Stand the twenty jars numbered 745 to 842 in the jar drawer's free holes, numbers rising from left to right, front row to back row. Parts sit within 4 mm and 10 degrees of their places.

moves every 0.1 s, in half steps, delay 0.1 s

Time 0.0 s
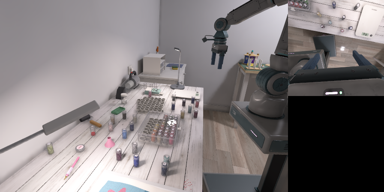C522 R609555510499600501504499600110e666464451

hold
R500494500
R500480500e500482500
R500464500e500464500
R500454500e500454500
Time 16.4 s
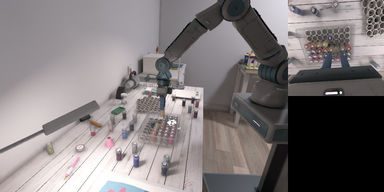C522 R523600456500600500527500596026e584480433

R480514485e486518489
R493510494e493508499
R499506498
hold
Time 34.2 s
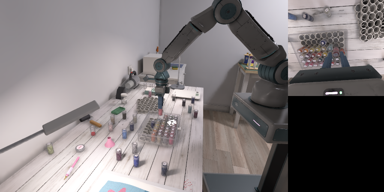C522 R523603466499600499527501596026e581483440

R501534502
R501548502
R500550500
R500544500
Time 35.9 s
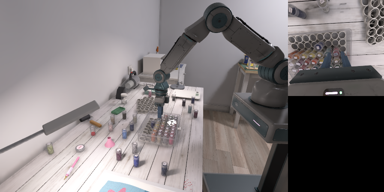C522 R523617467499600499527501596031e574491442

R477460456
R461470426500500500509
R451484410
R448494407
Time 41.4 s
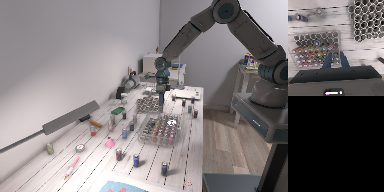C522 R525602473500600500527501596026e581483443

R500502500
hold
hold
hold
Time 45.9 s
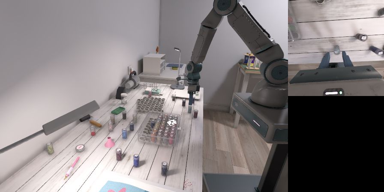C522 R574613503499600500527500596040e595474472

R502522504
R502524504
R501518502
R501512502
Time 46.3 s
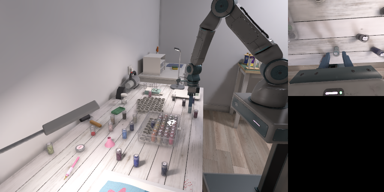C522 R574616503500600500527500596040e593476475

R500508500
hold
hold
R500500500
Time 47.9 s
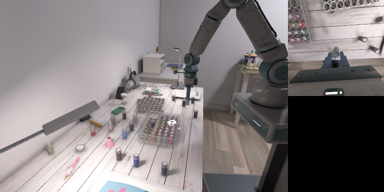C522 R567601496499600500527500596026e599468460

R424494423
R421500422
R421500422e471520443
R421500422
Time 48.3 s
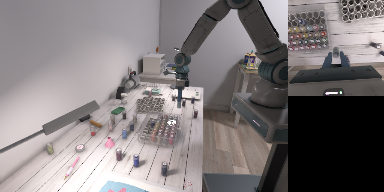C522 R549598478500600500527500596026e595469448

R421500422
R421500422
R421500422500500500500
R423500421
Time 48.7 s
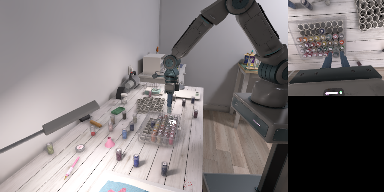C522 R535598463500600500527500596026e589475437

R423502421
R421502422
R426506427
R434512434
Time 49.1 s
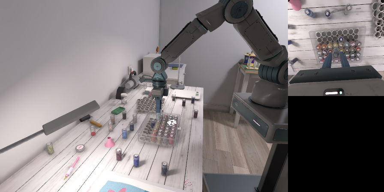C522 R517598444500600500527500596026e583482428

R449516449
R468518469
R484514485
R493510494
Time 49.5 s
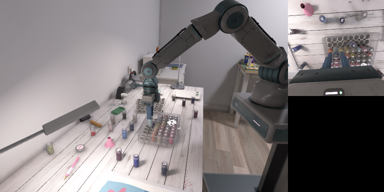C522 R508602435500600500527500596026e578491423

R497506499
hold
hold
hold
hold
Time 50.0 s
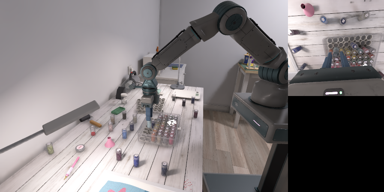C522 R507603434500600500527501596026e577492423

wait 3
R500516500
R500534500498500501500
R500554500
R500558500
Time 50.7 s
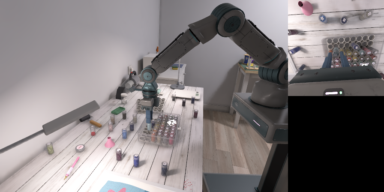C522 R507607434500600499527501596026e576494423

R500550500
R499532498e490522493
R500518500
R500512500
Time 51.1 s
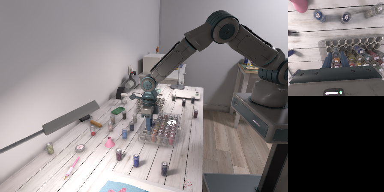C522 R507617434499600499527501596026e572500423

hold
hold
hold
R500500500500500500510
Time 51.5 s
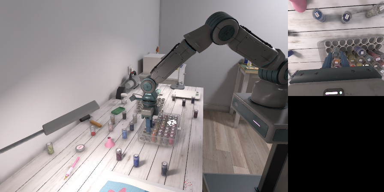C522 R507618434499600499527501596026e572501422

R500500500500500500505
hold
hold
R501488497
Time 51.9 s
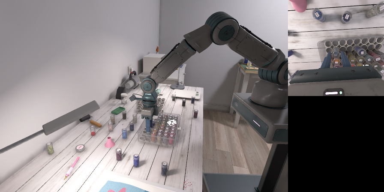C522 R507618434499600499527501596031e572501422

R503466492
R507454468
R515458433
R522474406502500499509
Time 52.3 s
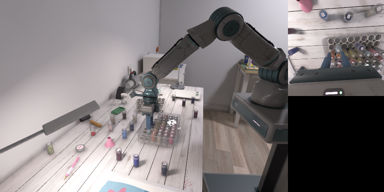C522 R508611430499600499527502596031e574497421

R525488393
R524498391
R524500391
R524500391
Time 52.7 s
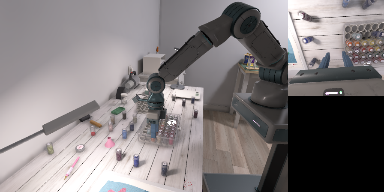C522 R513609407499600499527501596040e581494410

R523500390e529510440
R523504394e526516442
R522510406
R517514428
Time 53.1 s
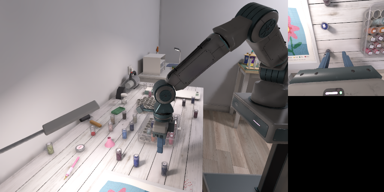C522 R519609385500600500527501596040e587496397

R510516456
R504516476
R502512490
hold
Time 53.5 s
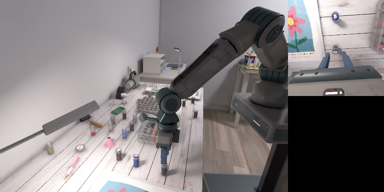C522 R520613376500600499527501596040e588500392

R501502502
hold
hold
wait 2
R499510498
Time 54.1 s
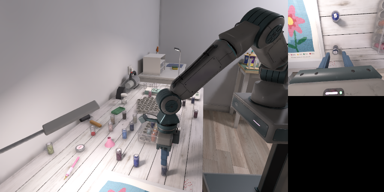C522 R521613376500600499527501596040e588500392

R499520498
R499524498
R499518498
R500512500
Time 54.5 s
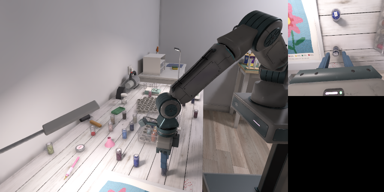C522 R520617376500600499527501596040e587502391

R500508500
hold
hold
R500498500500500500483
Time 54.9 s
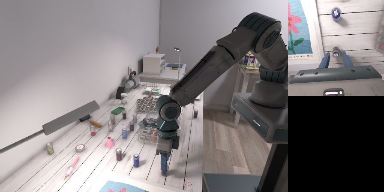C522 R520618376500600499527501596040e587504391

hold
hold
hold
R500496500500500500496
R501480502
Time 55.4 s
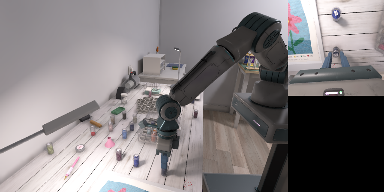C522 R520618376500600499527501596026e587504391

R500456504
R498430519
R495416537
R491428566
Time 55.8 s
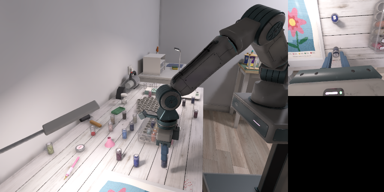C522 R520610377499600499527501596026e589498393

R489450589
R487476603e492474544
R487490608
R487498608
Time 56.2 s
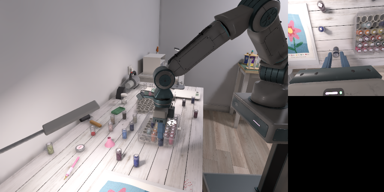C522 R518599397500600499527501596026e589489402

R486500611
R487500610
R487500610
R487500610
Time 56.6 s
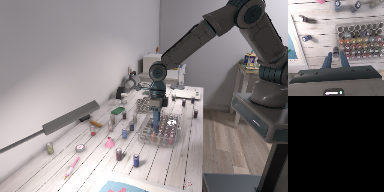C522 R514598420500600499527501596026e585487413

R487502608
R487506599
R489512585
R494516558e482514524
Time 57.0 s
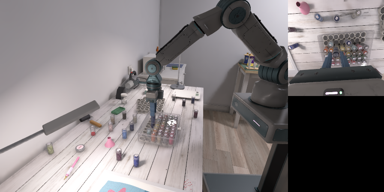C522 R512599441500600499527501596026e580487425

R496516533
R497512512
R498508505
R501504502
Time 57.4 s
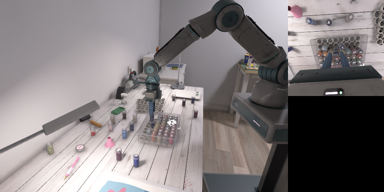C522 R511602448500600500527501596026e577489429

hold
hold
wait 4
R500516500
R502534499
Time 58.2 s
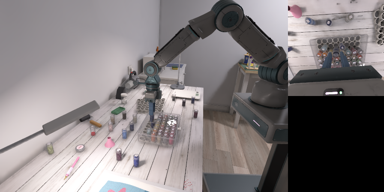C522 R511603448500600500527501596026e577490429

R502548499
R500550500
R500544500
R500530500
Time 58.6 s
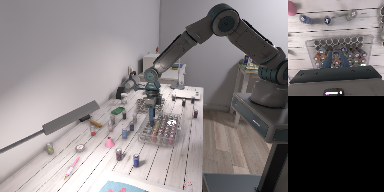C522 R511610448500600500527500596026e574494429

R500518500
R500512500
hold
hold
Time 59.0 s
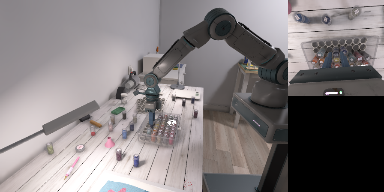C522 R511616448500600500527501596026e572497429

hold
R500500500500500500510
R500500500500500500505
hold
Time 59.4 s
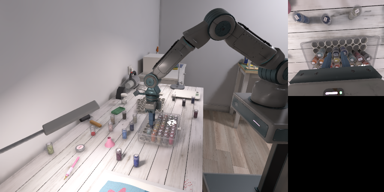C522 R511617448499600500527501596036e572497429

hold
R504488503
R508466507
R523452527
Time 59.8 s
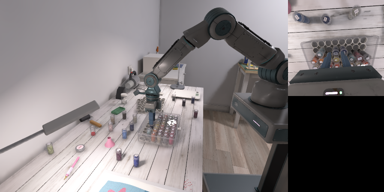C522 R511615448500600500527500596031e572497429

R545454554
R563468579499500498509
R571482586
R574492587
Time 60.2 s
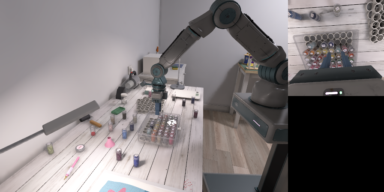C522 R521607460500600499527501596040e578487435

R576498586e522470547
R577500588e521474550
R575500589e521478554
R575500589500500500500
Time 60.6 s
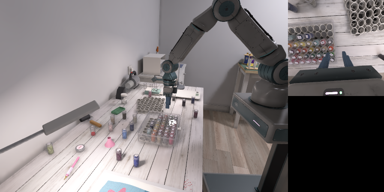C522 R535606476500600499527501596040e583480446

R576500586
R576500586
R574498587
R575500589
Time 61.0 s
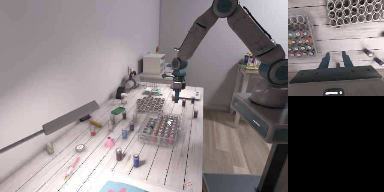C522 R553606497500600499527501596040e588477459

R576500586
R576500586
R574500587
R575502589
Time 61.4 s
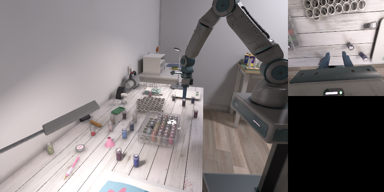C522 R568606516500600499527501596040e594475473

R574504587
R570510584e525512557
R564518576e520518557
R550524559e515520550
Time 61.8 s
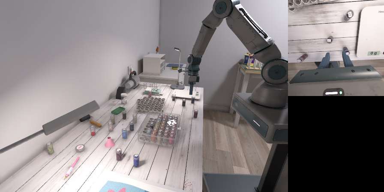C522 R583608534500600500527500596040e600476486

R530524537e509518538
R515520517e501514522
R505514506e499508512
R501508502e498504505
